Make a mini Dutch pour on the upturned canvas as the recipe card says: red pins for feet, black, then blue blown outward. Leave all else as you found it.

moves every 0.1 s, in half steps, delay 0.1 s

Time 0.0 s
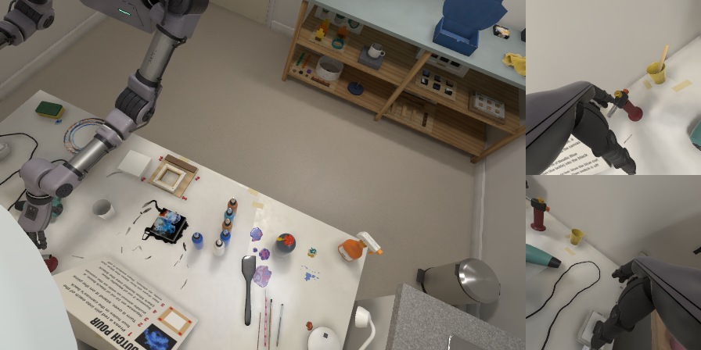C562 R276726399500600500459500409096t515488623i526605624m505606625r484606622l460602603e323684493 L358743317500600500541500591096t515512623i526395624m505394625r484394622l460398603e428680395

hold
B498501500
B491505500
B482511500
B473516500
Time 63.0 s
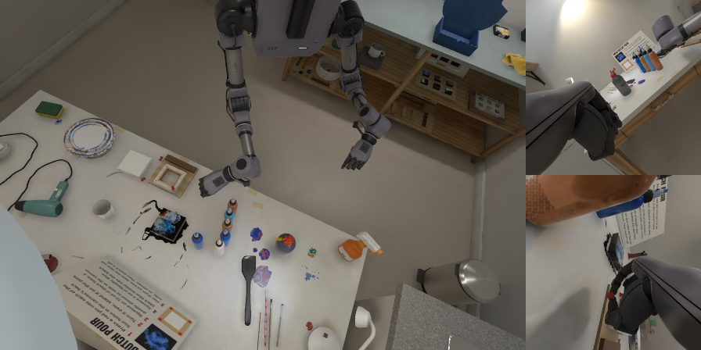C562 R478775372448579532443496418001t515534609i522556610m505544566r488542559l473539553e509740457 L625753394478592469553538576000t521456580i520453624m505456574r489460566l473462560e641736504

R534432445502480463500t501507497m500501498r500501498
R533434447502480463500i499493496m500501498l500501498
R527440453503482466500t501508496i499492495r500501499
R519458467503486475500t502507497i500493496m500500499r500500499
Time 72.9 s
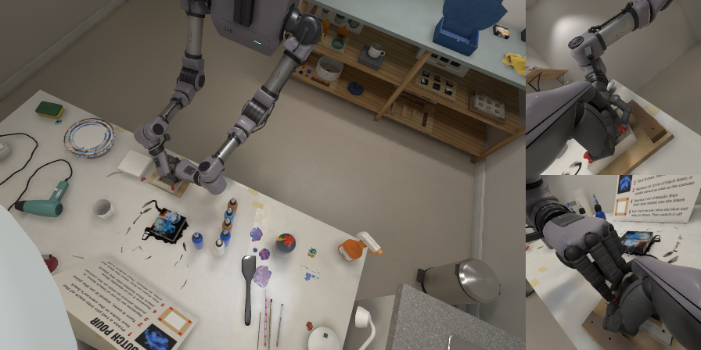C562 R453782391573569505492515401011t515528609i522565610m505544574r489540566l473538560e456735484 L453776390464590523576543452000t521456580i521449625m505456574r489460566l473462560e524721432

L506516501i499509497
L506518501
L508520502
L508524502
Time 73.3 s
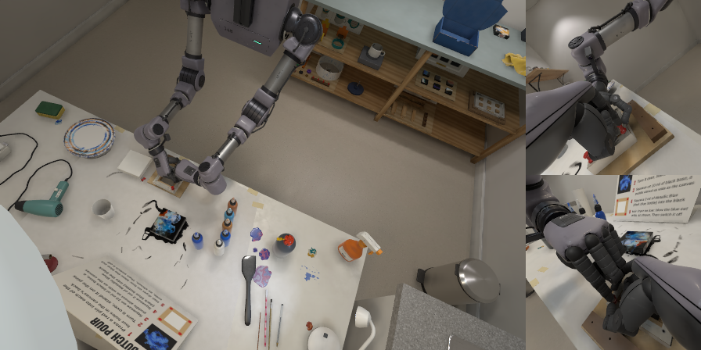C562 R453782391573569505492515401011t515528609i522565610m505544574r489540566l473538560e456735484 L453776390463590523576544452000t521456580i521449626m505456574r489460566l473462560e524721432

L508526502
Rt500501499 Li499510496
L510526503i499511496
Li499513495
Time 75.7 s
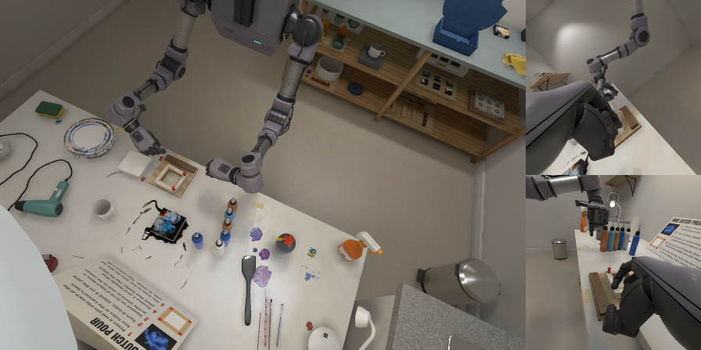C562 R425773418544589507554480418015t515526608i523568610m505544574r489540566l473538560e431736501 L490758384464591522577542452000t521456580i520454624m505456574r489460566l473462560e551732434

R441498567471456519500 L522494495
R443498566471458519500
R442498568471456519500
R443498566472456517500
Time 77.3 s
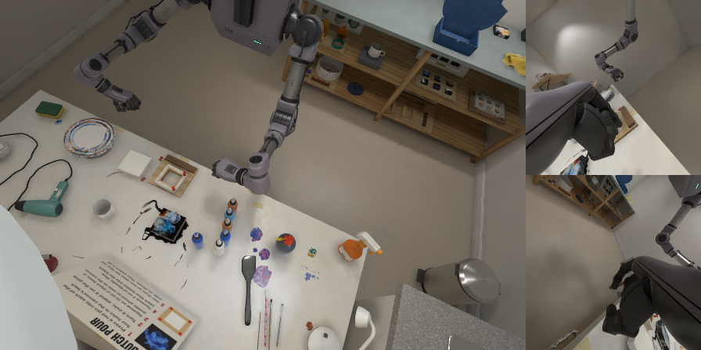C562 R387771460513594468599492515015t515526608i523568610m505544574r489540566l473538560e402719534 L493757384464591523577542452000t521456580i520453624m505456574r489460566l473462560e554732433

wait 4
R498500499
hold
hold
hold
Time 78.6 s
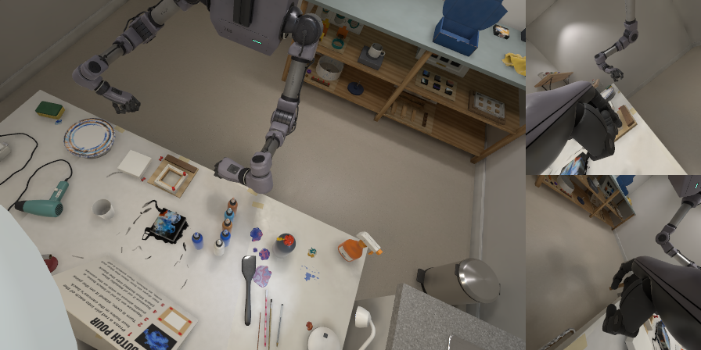C562 R387771455514594469598492519015t515526608i523568610m505544574r489540566l473538560e397719527 L496757384463591521579542455000t521456580i520453624m505456574r489460566l473462560e555732436

B503478555
B503474563
B504472570
B504471573
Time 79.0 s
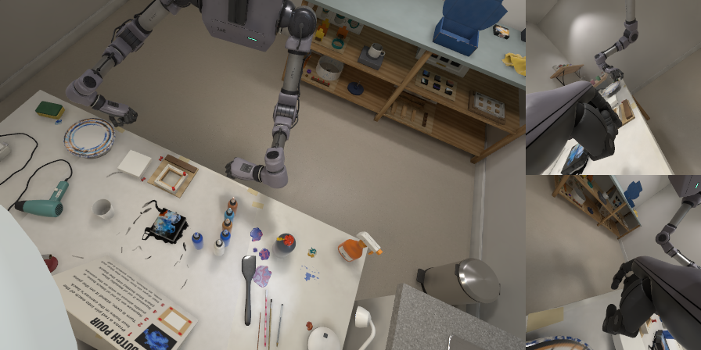C562 R388771435520594472593492536015t515526608i523568610m505544574r489540566l473538560e385719507 L508757385460591514585543470000t521456580i520453624m505456574r489460566l473462560e557732448

B504470576
B504470576
B505470576
B505471572
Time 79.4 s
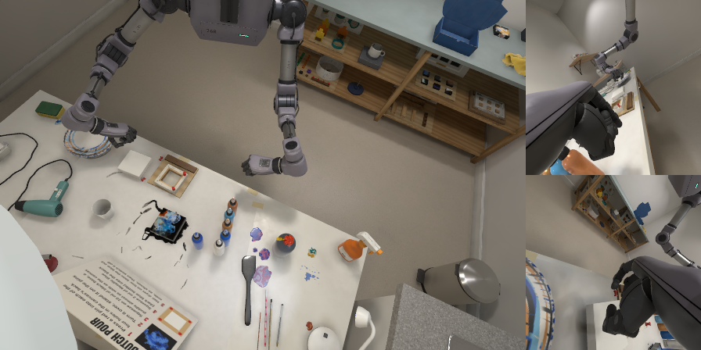C562 R396772411526594477582492557015t515526608i523568610m505544574r489540566l473538560e376719480 L524757389458590505590543490000t521456580i520453624m505456574r489460566l473462560e557732462

B504473567
B503476561
B502479553
B502483542
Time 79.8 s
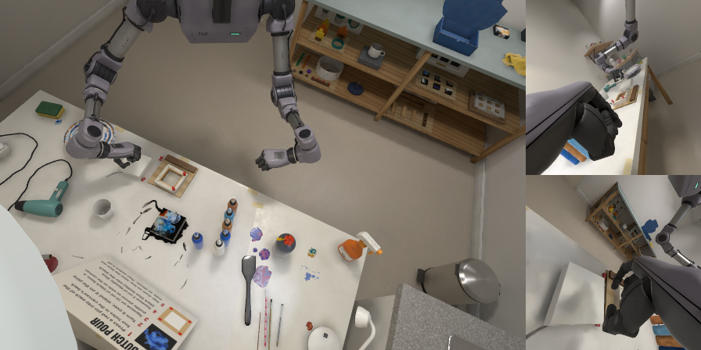C562 R406771391530594482569492572015t515526608i523568610m505544574r489540566l473538560e373719457 L536757396458590496590543508000t521456580i520453624m505456574r489460566l473462560e554732473

B502487533
B501492520
B500497509
hold
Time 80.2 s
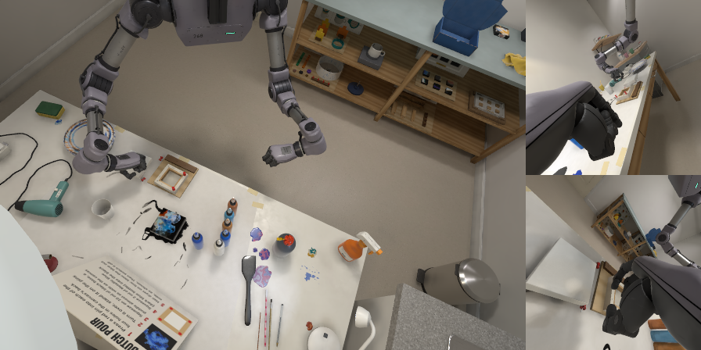C562 R412771384531594485563492578015t515526608i523568610m505544574r489540566l473538560e373719448 L541757399458590492589543516000t521456580i520453624m505456574r489460566l473462560e553732477

hold
hold
hold
hold
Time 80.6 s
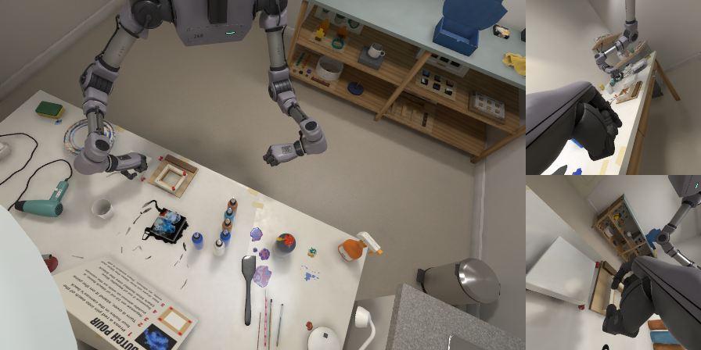C562 R412771384531594485563492577015t515526608i523568610m505544574r489540566l473538560e373719448 L541757399458591493589543516000t521456580i520453624m505456574r489460566l473462560e553732477

hold
R500510500
R502522501
R504534500
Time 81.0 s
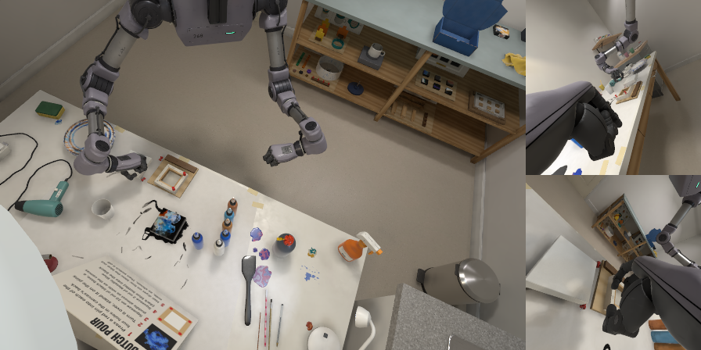C562 R412774384531594485563492577015t515526608i523568610m505544574r489540566l473538560e374720448 L541757399458591493589543516000t521456580i520453624m505456574r489460566l473462560e553732477

R504540500
R503534499
R502526501499498502500
R500514500
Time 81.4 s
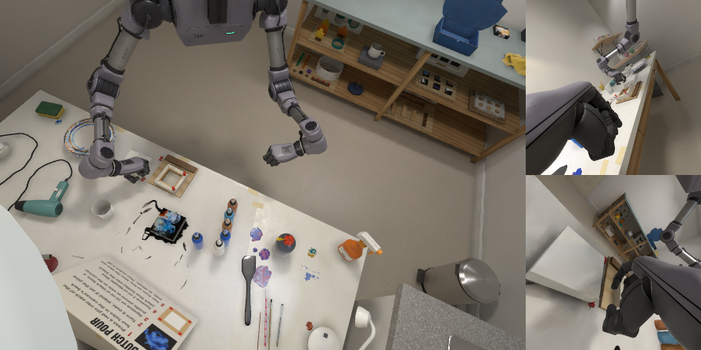C562 R412781384531594485562492578015t515526608i523568610m505544574r489540566l473538560e379724448 L541757399458591493589542516000t521456580i520453624m505456574r489460566l473462560e553732477

hold
hold
R500500500
R500502500
R500508500
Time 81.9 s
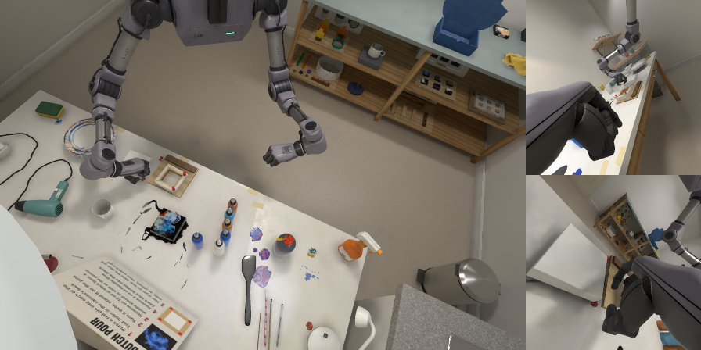C562 R412782384531594485562492578015t515526608i523568610m505544574r489540566l473538560e380724448 L541757399458591493589543516000t521456580i520453624m505456574r489460566l473462560e553732477

R500514500
R500524500
R500532500
R500532500
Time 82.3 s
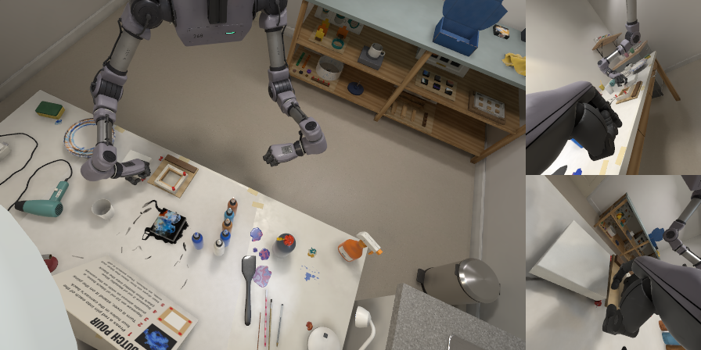C562 R412786384531594485562492578015t515526608i523568610m505544574r489540566l473538560e383726447 L541757399458591493589542516000t521456580i520453624m505456574r489460566l473462560e553732477

R501526498
R500516500
R500510500
hold
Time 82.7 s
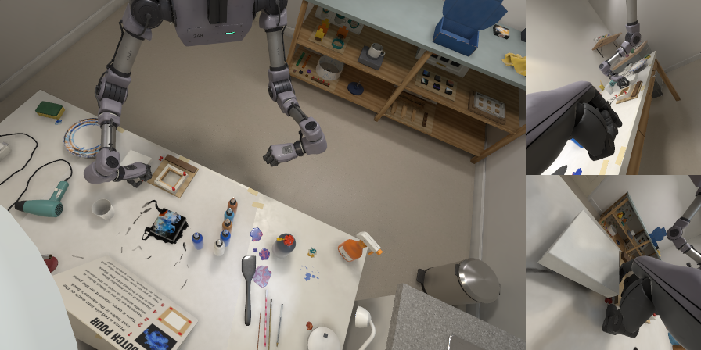C562 R412791384531594485562492578015t515526608i523568610m505544574r489540566l473538560e385727447 L541757399458591493589542516000t521456580i520453624m505456574r489460566l473462560e553732477

hold
hold
hold
R500504500
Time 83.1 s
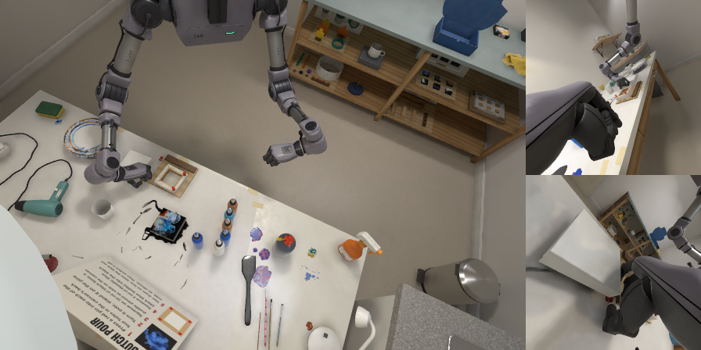C562 R412791384531594485562492578015t515526608i523568610m505544574r489540566l473538560e385727447 L541757399458591493589543516000t521456580i520453624m505456574r489460566l473462560e553732477

R500508500
R500500500
Rt500499501
hold
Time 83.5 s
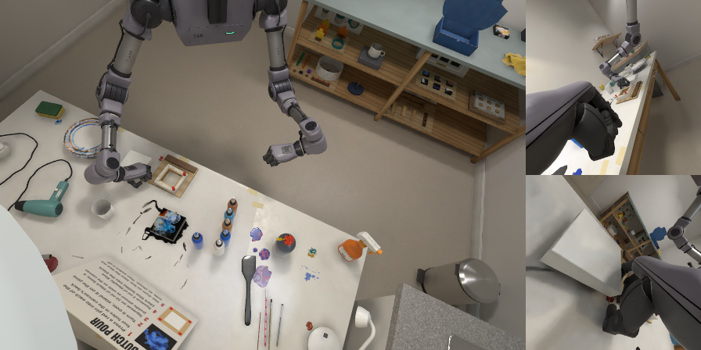C562 R412791384531594485562492578015t515526608i523568610m505544574r489540566l473538560e385727447 L541757399458591493589542516000t521456580i520453624m505456574r489460566l473462560e553732477

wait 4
Rt501503500i500496500
Rt500505500i499495500
R500502500i499495500
Ri500495500
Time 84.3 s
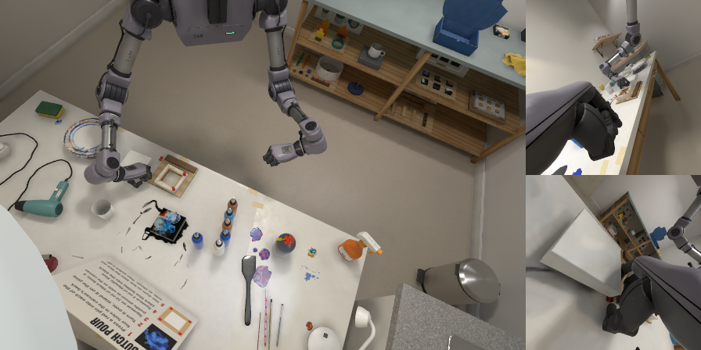C562 R412791384531594485562492578010t515529608i522564609m505544574r489540566l473538560e385727447 L541757399458591493589543516000t521456580i520453624m505456574r489460566l473462560e553732477

Ri499495500
Rt500501500i499495500
R500502500t501499499i500499499
Rt501502498i500498498m500500498r500500498l500500498
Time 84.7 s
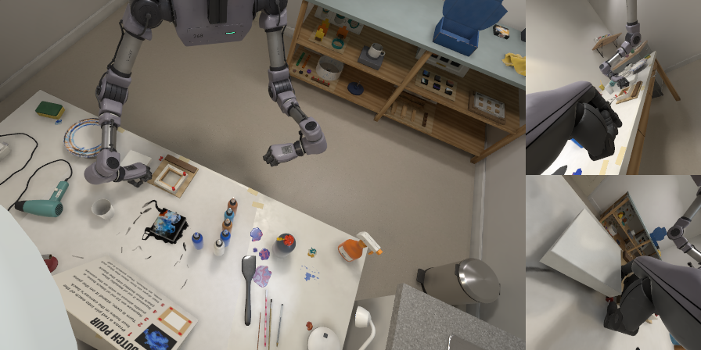C562 R412791384531594485562492578007t515530608i522559610m505544574r489540566l473538560e385727447 L541757399458591493589542516000t521456580i520453624m505456574r489460566l473462560e553732477

Rt501505497i500496497m500500497r500500497
Rt501505498m500500497r500500497l500500497
Rt501506499i500495499m500500497r500500497
R500500500m500500497r500500497l500500498
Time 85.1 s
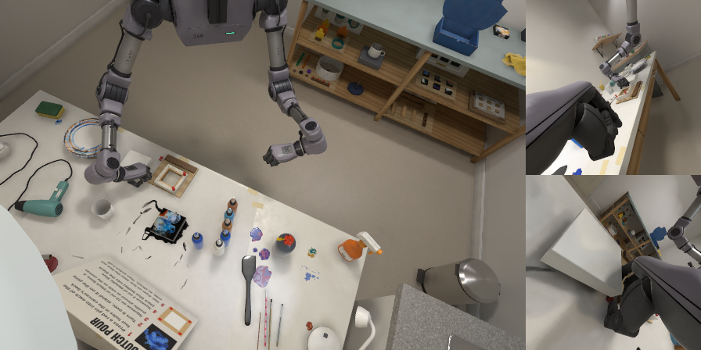C562 R412792384531594485562492578006t515531607i522559608m505544571r489540563l473538557e385727447 L541757399458591493589543516000t521456580i520453624m505456574r489460566l473462560e553732477

R500502500t501503500i500498500m500500497r500500497l500500498
Rt500502500m500500497r500501497l500500498
Rl500501498
Rt501503499i500497499m500501498
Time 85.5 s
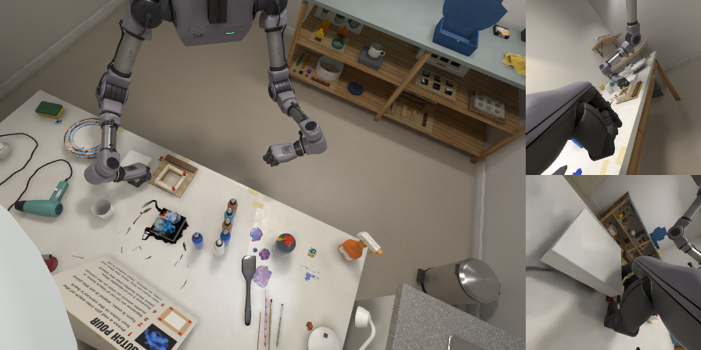C562 R412791384531594485562492578006t515531608i522559609m505544567r488541559l473538554e385727447 L541757399458591493589543516000t521456580i520453624m505456574r489460566l473462560e553732477

Rt501504499i500496499m500501498r500501498l500501498
Rt501505499m500501498
Rt501505498i500495498m500500498l500501498
Rt501506498r500501499
R500500500i499493498m500500499l500501499
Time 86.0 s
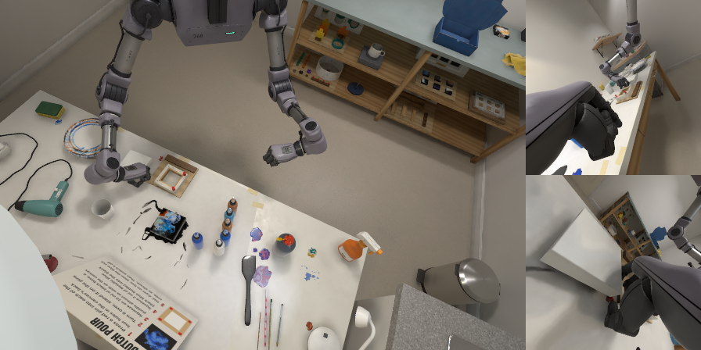C562 R412792384531594485562492578006t515531607i522559609m505545563r488542556l472540551e385727447 L541757399458591493589543516000t521456580i520453624m505456574r489460566l473462560e553732477

hold
R503498499
R504492497
R503482495i500495497
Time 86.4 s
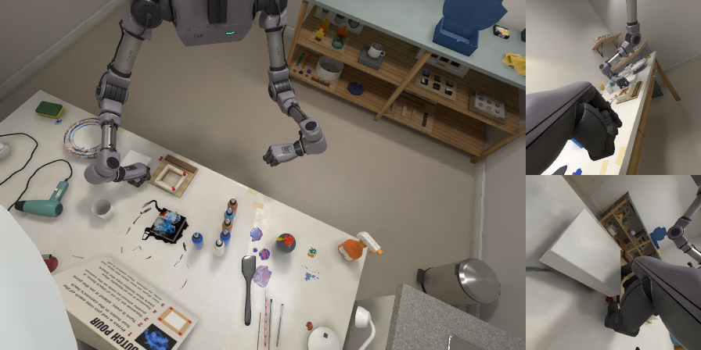C562 R413791384531594485562492578006t515531608i522558610m505545563r488543556l472540551e385727446 L541757399458591493589542516000t521456580i520453624m505456574r489460566l473462560e553732477

R499468493500502500500t501503499i500497498
R495456491500506500500m500500502r500499501l500499501
R485452490500516500500i500497499r500499502l500499502
R473454491501530498500m500499503r500499502
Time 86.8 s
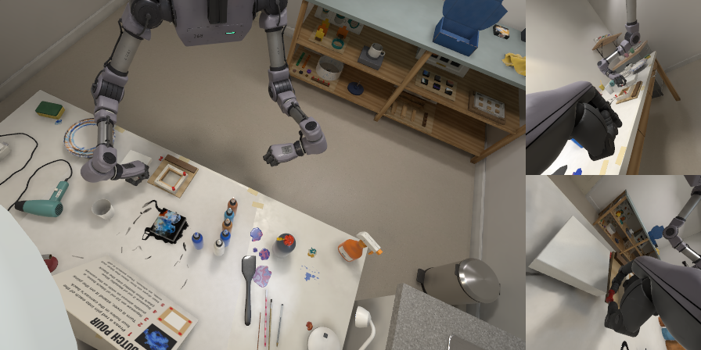C562 R411782382529594483567493574006t515531608i522559609m505545565r488542557l472539552e379723447 L541757399458591493589543516000t521456580i520453624m505456574r489460566l473462560e553732477

R466462492501542498500
R461472494500550500500t501504499i499496498m500499500
R458484495500554500500t502505498i500495497m500501498r500501499l500500499
R456496494499556497500t502506498i500494497l500501499
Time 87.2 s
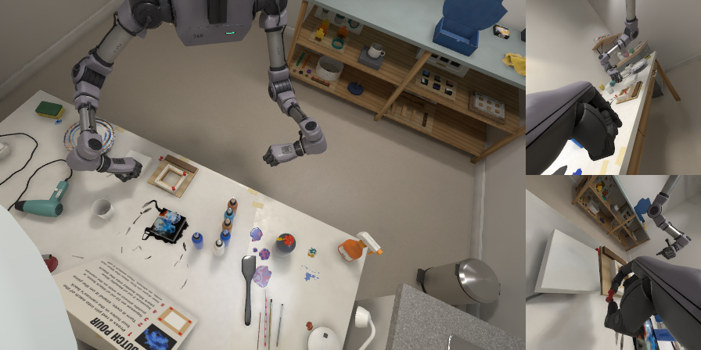C562 R403776380521594475588493547006t515531608i522559609m505544565r488542558l472539553e362712455 L541757399458590493589543516000t521456580i520453624m505456574r489460566l473462560e553732477

R454504493499558497500m500501498r500501498l500501498
R454506493498556499500t501507498
R454506493500556500500m500500499
R456508494500556500500
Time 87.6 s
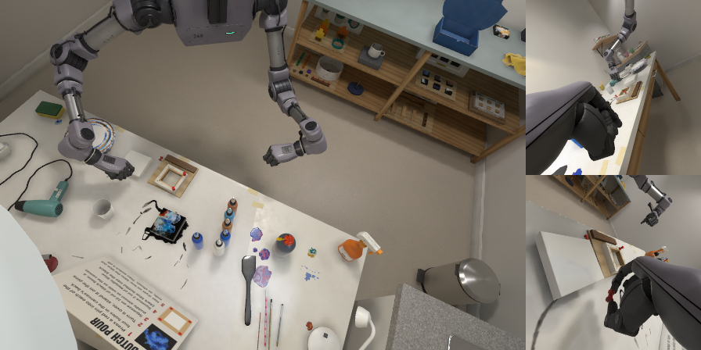C562 R393777378509594468599492506006t515531608i522559609m505545563r488543556l472540551e351698461 L541757399458590493589543516000t521456580i520453624m505456574r489460566l473462560e553732477

R455510491498558499500
R457514492497556501500
R457524492499554502500
R457534492499554502500
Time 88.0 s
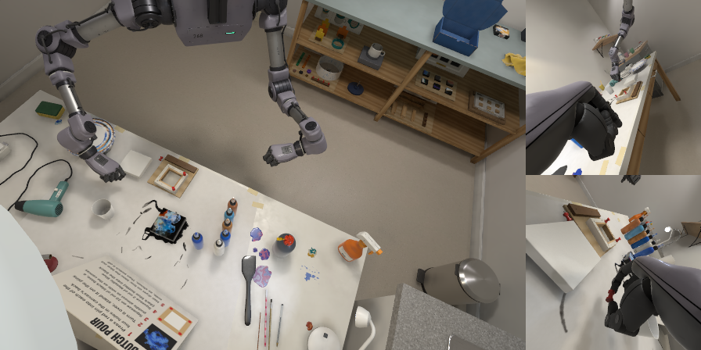C562 R383780376495594467593493464005t515531608i522559609m505545563r488543556l472540551e347691465 L541757399458590493589543516000t521456580i520453624m505456574r489460566l473462560e553732477

R463538493497546501500
R473540496497536501500
R482538496497524501500
R490532497499514502500
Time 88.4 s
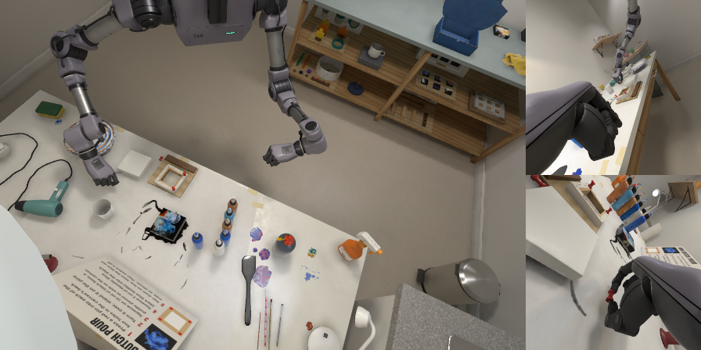C562 R377788375487594469580492441005t515531608i522559609m505545563r488543556l472540551e352703473 L541757399458591493589542516000t521456580i520453624m505456574r489460566l473462560e553732477

R494524499t502505498
R498514499t502503499i500496498
R500508500t501502500i500497499m500500502r500499501l500499501
Rr500499502l500499502
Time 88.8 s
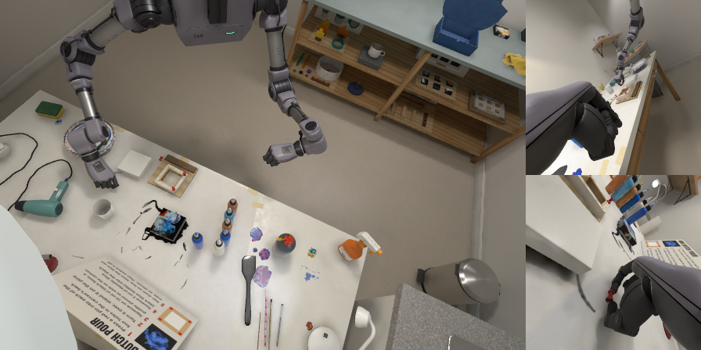C562 R376791375485594470579493439006t515530608i522558609m505545563r488543556l472540551e355707474 L541757399458591493589542516000t521456580i520453624m505456574r489460566l473462560e553732477

Rt501503499m500499502r500499502
Rt501504499i500496498
Rt501505498
Rt501502499i500498499
Rt500499500i500500501m500501500
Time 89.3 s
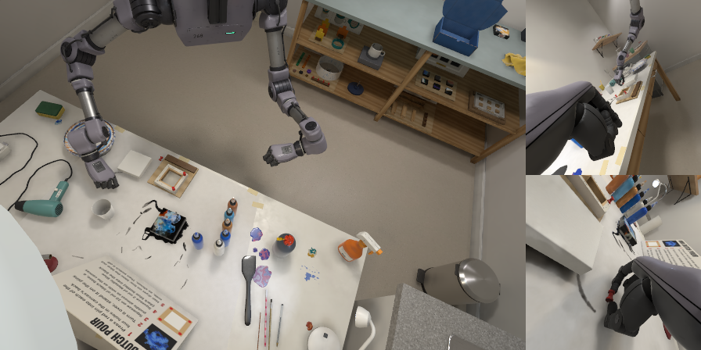C562 R376791375485594470579493439006t515530608i522559609m505544565r488542558l472539553e355708474 L541757399458591493589543516000t521456580i520453624m505456574r489460566l473462560e553732477

Ri500501500
Rt500499500
Rt500499500i500502500
Rt500498500i500502500
Rt500494501i500507500m500499501
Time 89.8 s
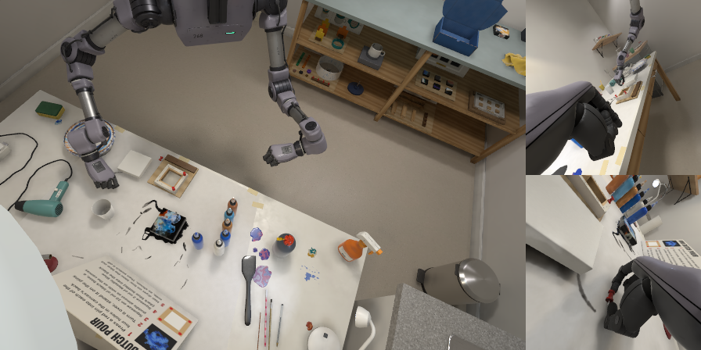C562 R376791375485594470579493439009t515529608i522560609m505545565r488542558l472539553e355708474 L541757399458591493589543516000t521456580i520453624m505456574r489460566l473462560e553732477

Rt501490502i501513501m500499504r500499504l500499503
Rt501490501i501514501m500499505r500499505l500499504
Rt501491501i501510500m500500506r500499505l500499505
Ri500503500r500499504l500499504
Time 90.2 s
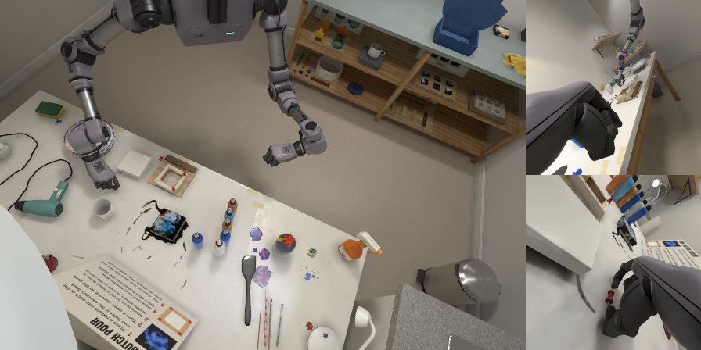C562 R376791375485594470579493439023t515520608i523573610m505544570r489541562l473538556e355708474 L541757399458591493589543516000t521456580i520453624m505456574r489460566l473462560e553732477

Rt501501501i500498500m500500503
Rt501505500i500494499m500499500r500500501l500500499
Rt501508499i500492498m500500497r500500497l500500497
Rt501508499m500500497
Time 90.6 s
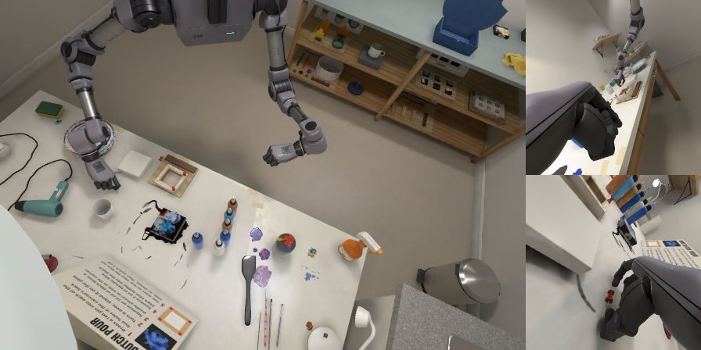C562 R376791375485594470579493439021t515521608i523571609m505543573r489540565l473538558e355707474 L541757399458590493589543516000t521456580i520453624m505456574r489460566l473462560e553732477

Ri500496499m500500497r500500497l500500498
Rt500497500i500503502m500500504r500500503l500500503
Rt499494501m500500504r500500504
Rt499493502
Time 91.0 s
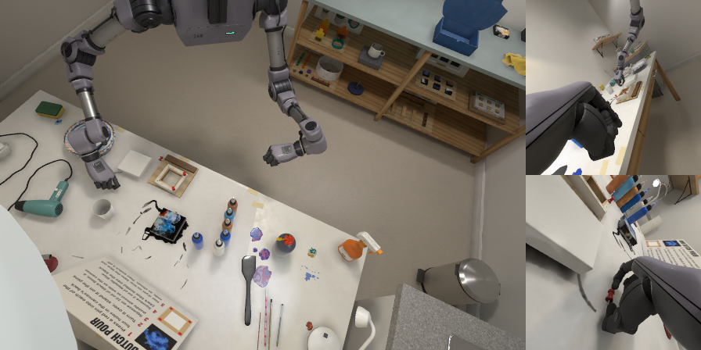C562 R376792375485594470579493439016t516525607i523568609m505543572r489540564l473537558e355708474 L541757399458591493589543516000t521456580i520453624m505456574r489460566l473462560e553732477

Ri500503501
Rt500497502
R499500502
R499496502
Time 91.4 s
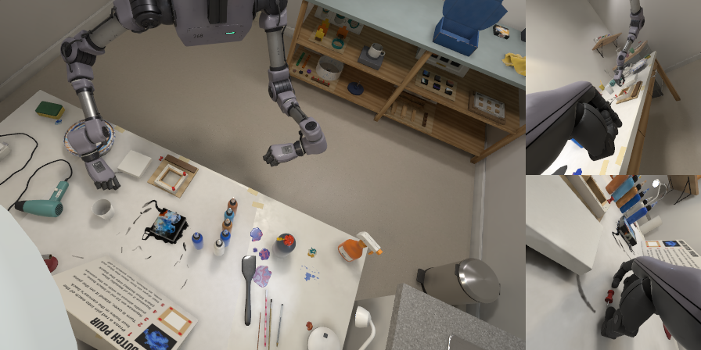C562 R376791375485594470579493439021t515521608i523571610m505543574r489540566l473537559e355707474 L541757399458591493589542516000t521456580i520453624m505456574r489460566l473462560e553732477

R498490499
R498484499
R500482500t500502499
R500486500
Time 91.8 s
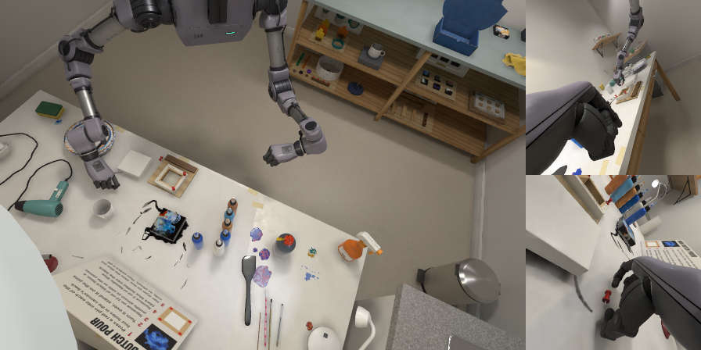C562 R376789375485594470579493439023t515519609i523571610m505543574r489540566l473537559e352704473 L541757399458591493589543516000t521456580i520453624m505456574r489460566l473462560e553732477

R500492500
hold
hold
hold
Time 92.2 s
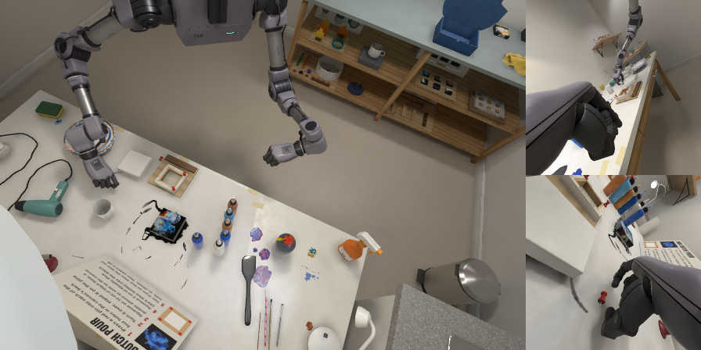C562 R376787375485594470579493439021t515521609i523571610m505543574r489540566l473537559e352703473 L541757399458591493589543516000t521456580i520453624m505456574r489460566l473462560e553732477

R502500501499508502500t500503500i499496500
R502498501498516504500t500504500i499495500
R503500504498526508500t500504500i499495500
R503498504497536510500i499496500
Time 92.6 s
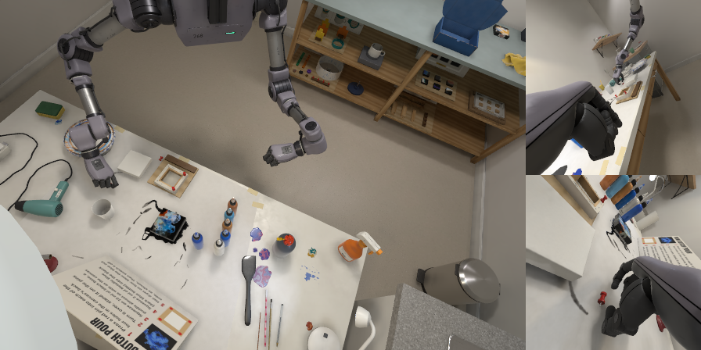C562 R376787376479593472571495430015t515525609i523567610m505543574r489540566l473537559e354707477 L541757399458591493589543516000t521456580i520453624m505456574r489460566l473462560e553732477

R505498504497544512500t500502500
R505496503497550516500t500502500
R504496502496554518500t500503500
R504496502494556517500t501500499i500497499
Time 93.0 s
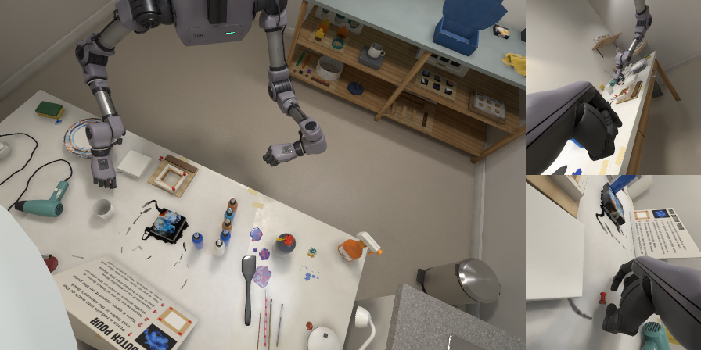C562 R376786377460590481542499409011t515528609i522564610m505543574r489540566l473537559e365720483 L541757399458591493589542516000t521456580i520453624m505456574r489460566l473462560e553732477

R504498502497554516500t500500499i500500499
R501498503497554516500t500501500i500501500
R502498501497554516500
R502498501498556517500
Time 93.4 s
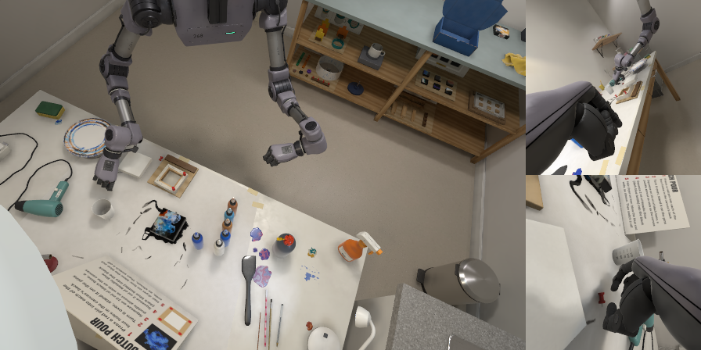C562 R375785378446584497503499400010t516529608i522564609m505543574r489540566l473537559e382733482 L541757399458591493589542516000t521456580i520453624m505456574r489460566l473462560e553732477

R502498501498554517500
R502498501497556519500
R501498503498554517500
R501498503498554517500
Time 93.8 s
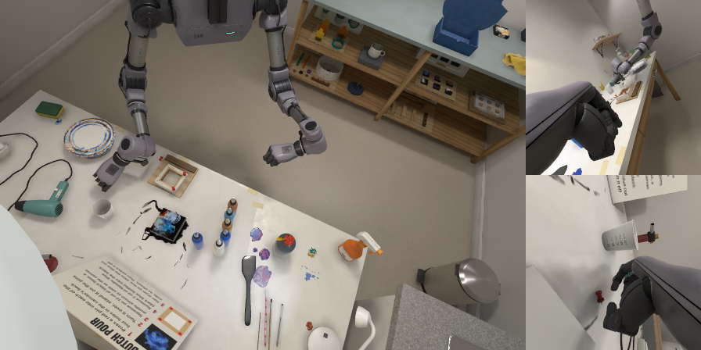C562 R375784379440578519463494407010t516529608i522564609m505543574r489540566l473537559e399740472 L541757399458591493589542516000t521456580i520453624m505456574r489460566l473462560e553732477

R499498502498554517500
R500496500499550515500
R500498500501540512500
R497498501500528509500
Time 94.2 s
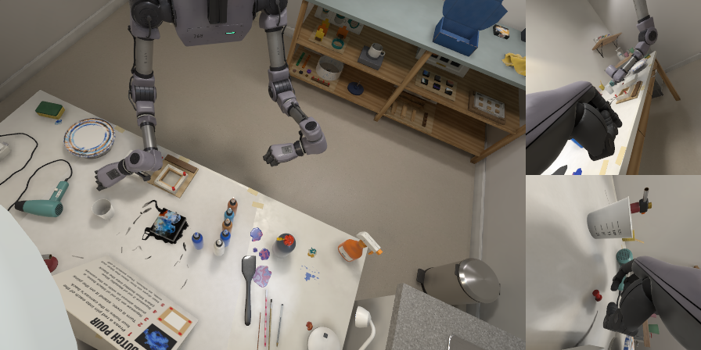C562 R375783380443572539433487426010t516529608i522564609m505543574r489540566l473537559e409740459 L541757399458591493589542516000t521456580i520453624m505456574r489460566l473462560e553732477

R499500502500518504500
hold
hold
hold
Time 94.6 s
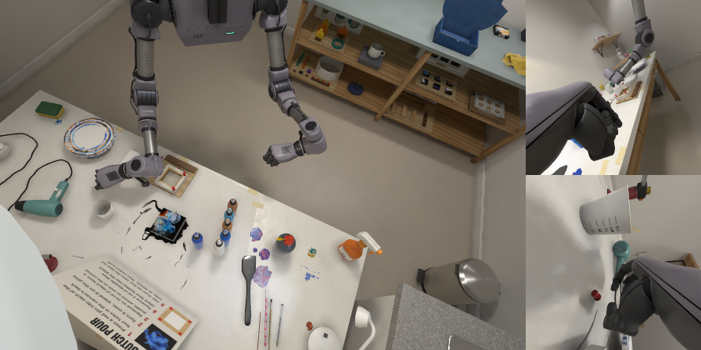C562 R375783380445571544428486432010t516529608i522564609m505543574r489540566l473537559e411740456 L541757399458591493589543516000t521456580i520453624m505456574r489460566l473462560e553732477

hold
R500502500
R498508499500498500500
R499516497
R498524499500498500500
R501526498500496500500
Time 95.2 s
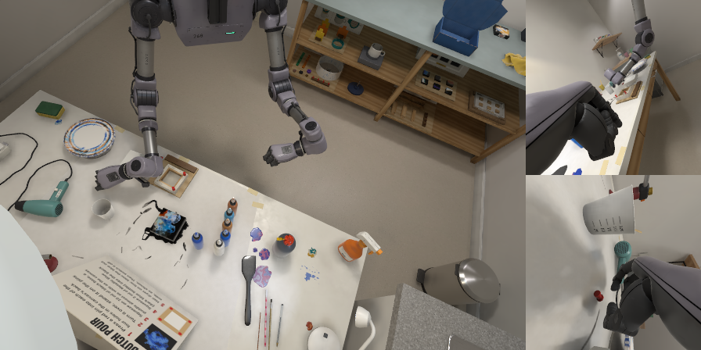C562 R375786380444571543429486431010t516529608i522564609m505543574r489540566l473537559e412740456 L541757399458591493589543516000t521456580i520453624m505456574r489460566l473462560e553732477

R501522498
R500514500
hold
hold
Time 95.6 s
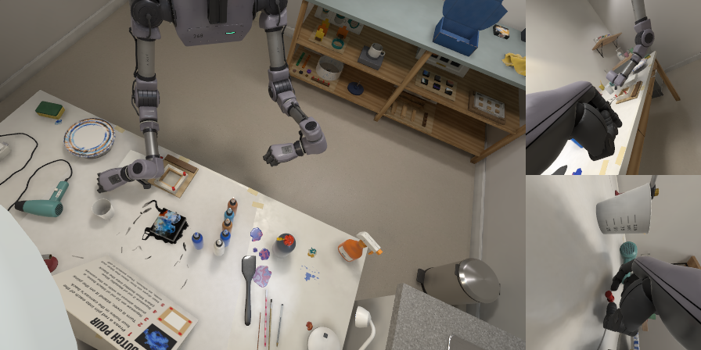C562 R375790380443571542430486430010t516529608i522564609m505543574r489540566l473537559e412740456 L541757399458591493589542516000t521456580i520453624m505456574r489460566l473462560e553732477

hold
R500502500
R500506500
R500508500
R500510500
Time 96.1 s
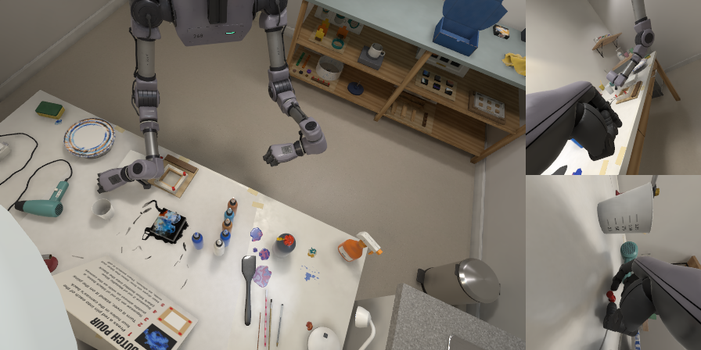C562 R375790380443571542430486430010t515529608i522564609m505543574r489540566l473537559e413740456 L541757399458591493589543516000t521456580i520453624m505456574r489460566l473462560e553732477

R500500500
hold
hold
hold
